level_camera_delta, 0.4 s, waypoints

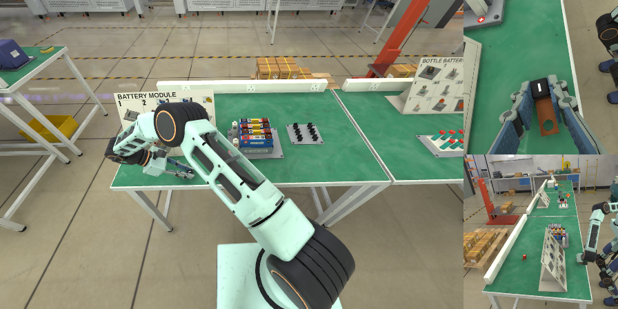R -190 658 423, 70 71 13, 17 1 -98, 23. Base. Camera 1489, 0 78 62, 100 0 0

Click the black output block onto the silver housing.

R509467510500486500490 B500500500
